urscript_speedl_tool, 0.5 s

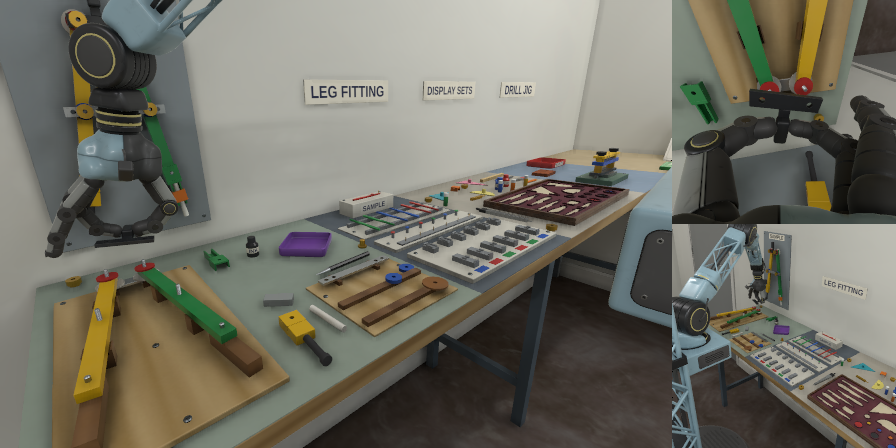R -369 197 560, -20 98 4, -85 -15 -50, 13, tips 0 -21 158, 30 95 176, 0 16 160, -30 95 176. Camera 297, -1 33 95, 100 4 0

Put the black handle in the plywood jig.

speedl(in_tool([-0.008, 0.017, 0.028, -0.03, 0.03, -0.19]), a=5)
rq_move(255)
set_thumb([0.000, 0.000, 0.000])
set_index([0.000, 0.000, 0.000])
set_middle([0.000, 0.000, 0.000])
set_ring([0.000, 0.000, 0.000])
